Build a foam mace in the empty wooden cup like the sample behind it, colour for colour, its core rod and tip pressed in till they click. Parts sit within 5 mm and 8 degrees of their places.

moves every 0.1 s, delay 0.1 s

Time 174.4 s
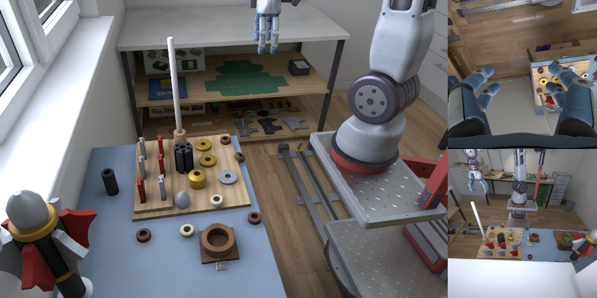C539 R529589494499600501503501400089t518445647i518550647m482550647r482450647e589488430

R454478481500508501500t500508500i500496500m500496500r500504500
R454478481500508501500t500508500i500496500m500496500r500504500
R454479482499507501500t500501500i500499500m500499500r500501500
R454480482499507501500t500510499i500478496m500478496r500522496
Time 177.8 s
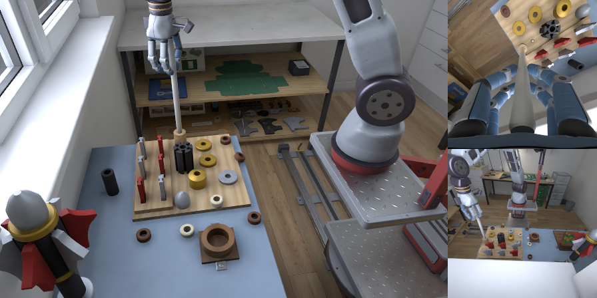C539 R460597467500600501463501407013t518486647i518515647m482510645r482490645e544502439

Rt500516492
Rt500517492i500476488
R500498500
R500495500
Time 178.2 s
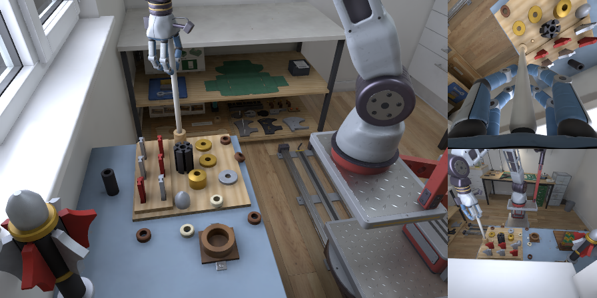C539 R460597467500600501463501407011t518487646i518514646m482505642r482495642e544502439

R500484500
R500474500
R500468500
R500469500
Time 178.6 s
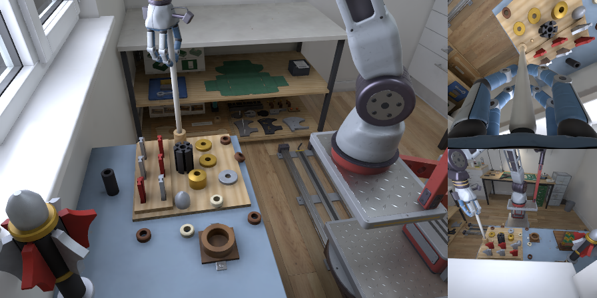C539 R460589467500600501463501407011t518487646i518514646m482505642r482495642e545501439

R500475500
R500482500
R500491500
hold
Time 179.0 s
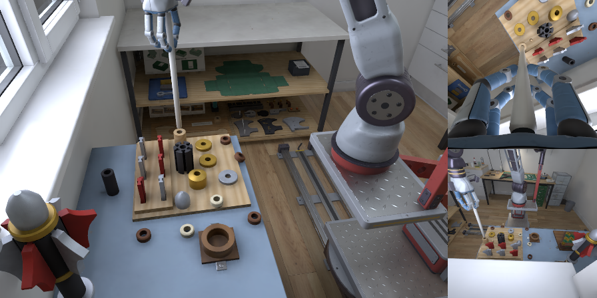C539 R460580467500600501463501407011t518487646i518514646m482505642r482495642e548500438

hold
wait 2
R500495498
R502489494
R507484484
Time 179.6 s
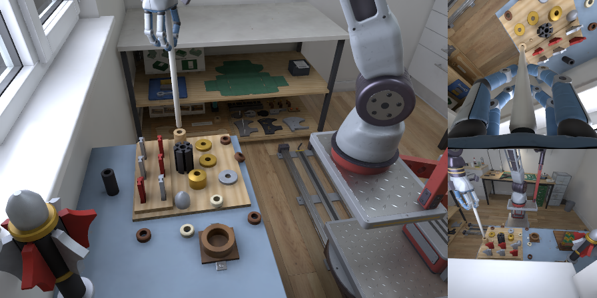C539 R460579467500600501463501407011t518487646i518514646m482505642r482495642e548500438

R511482474
R515482465
R518485460
R519488458
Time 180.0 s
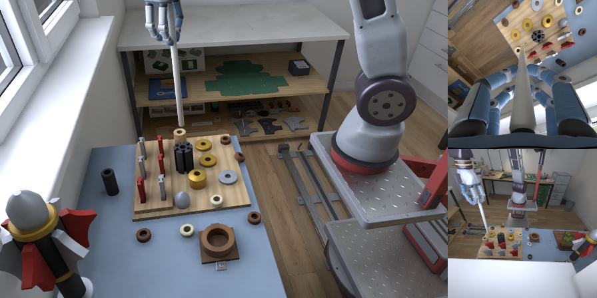C539 R464572457500600501463501407011t518487646i518514646m482505642r482495642e554496433

R518490458499500499500
R517495457
R516501457
R514510458
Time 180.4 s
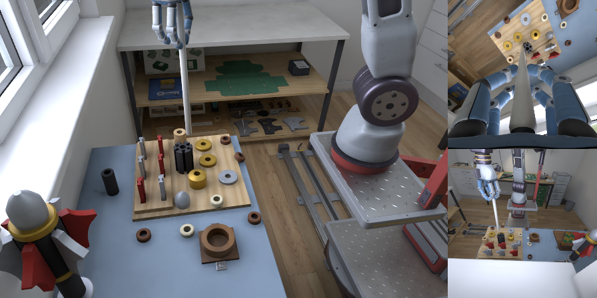C539 R471568439501600500463501407011t518487646i518514646m482505642r482495642e564492426

R512518461
R508526468
R505529477
R502526487
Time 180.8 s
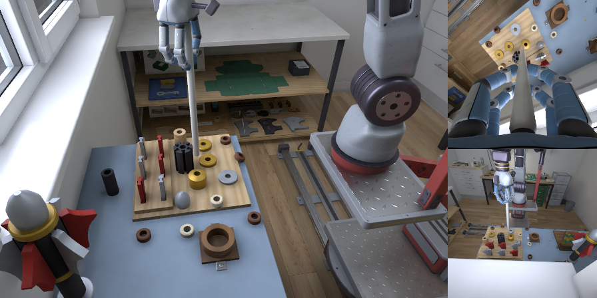C539 R476575423501600500463501407011t518487646i518514646m482505642r482495642e568491422

R501517495
R501508499
hold
hold
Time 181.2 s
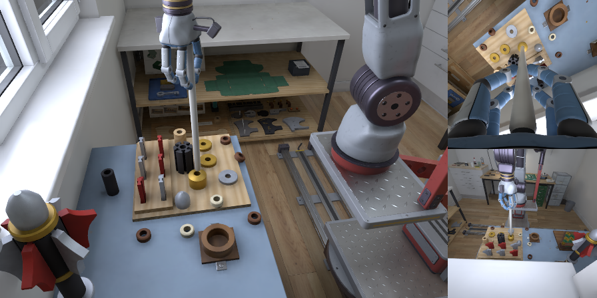C539 R477583420501600500463500407011t518487646i518514646m482505642r482495642e566491421

hold
hold
hold
hold
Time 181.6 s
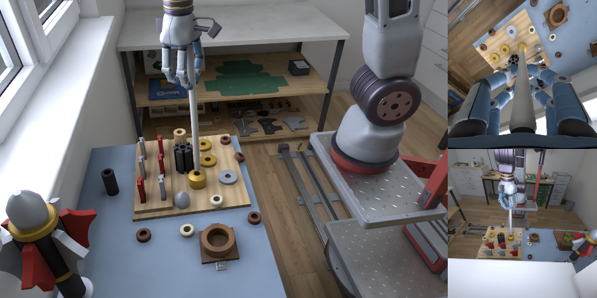C539 R477583420501600500463500407011t518487646i518514646m482505642r482495642e566491421

R499500500
R498500500
hold
hold
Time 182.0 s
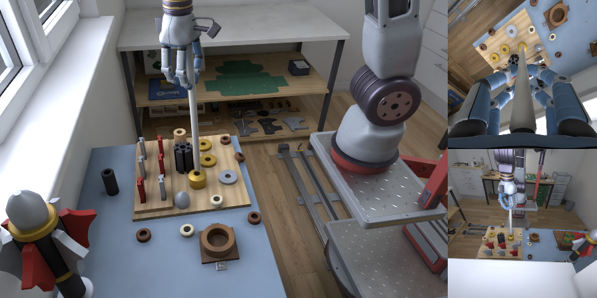C539 R477583420501600500463500407011t518487646i518514646m482505642r482495642e566491421

hold
hold
hold
hold
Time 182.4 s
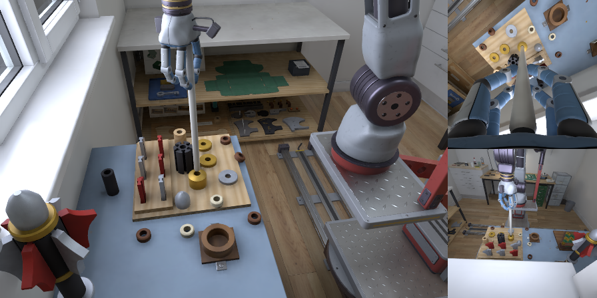C539 R476583420501600500463500407011t518487646i518514646m482505642r482495642e566491421

hold
R500502500
R500505500
R500507499
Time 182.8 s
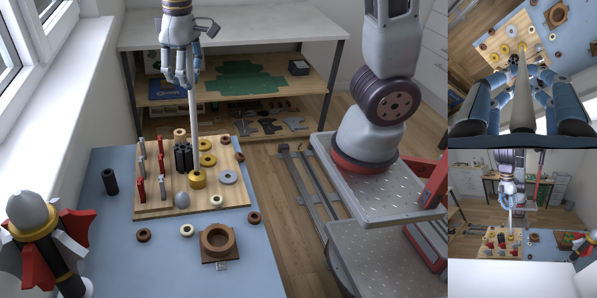C539 R476583420501600500463500407011t518487646i518514646m482505642r482495642e566491421

R499507499
R499510500
R500512500
R501509500
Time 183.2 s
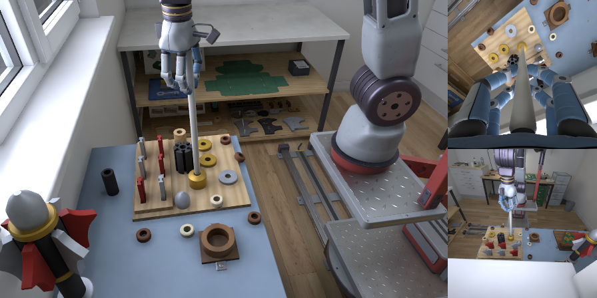C539 R476587419501600500463500407011t518487646i518514646m482505642r482495642e564492421

hold
hold
hold
R500509500
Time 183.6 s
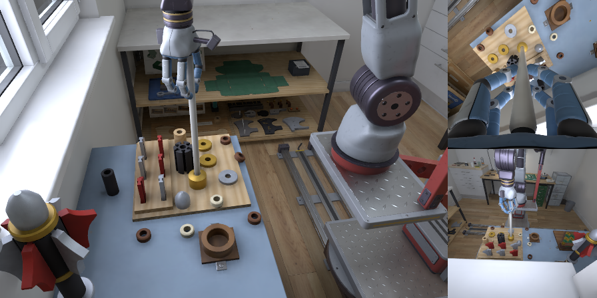C539 R476589419501600500463500407011t518487646i518514646m482505642r482495642e564492421

R500519500
R500520500
R500515500
R500514500
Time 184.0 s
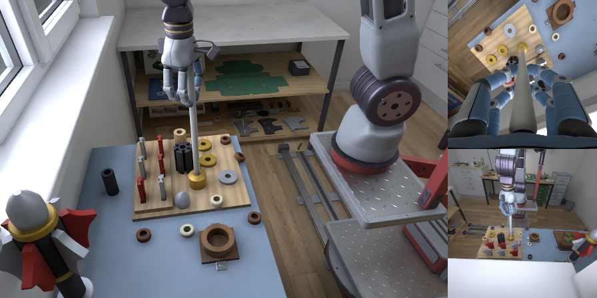C539 R476594419501600500463500407010t518488646i518514646m482505642r482495642e562493421

R500517500
R501518500
R501519500
hold
hold
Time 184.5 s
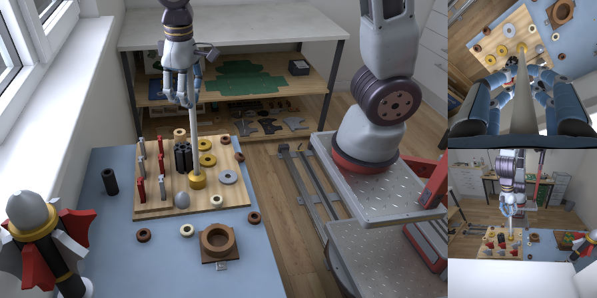C539 R476596419501600499463500407010t518488646i518514644m482505642r482495642e561493421

R501510500
R501502500
R501496500
R501491500
R500483500
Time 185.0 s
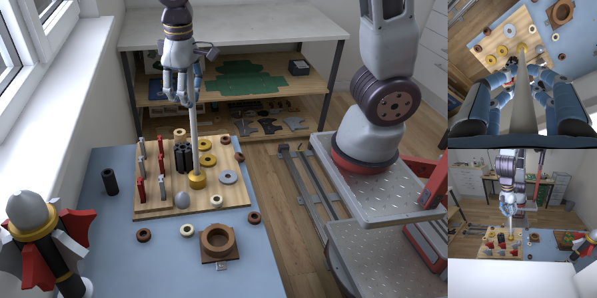C539 R476595419501600500463500407011t518487646i518514645m482505642r482495642e561493421

R500478500
R500479500
R500483500
R499490500
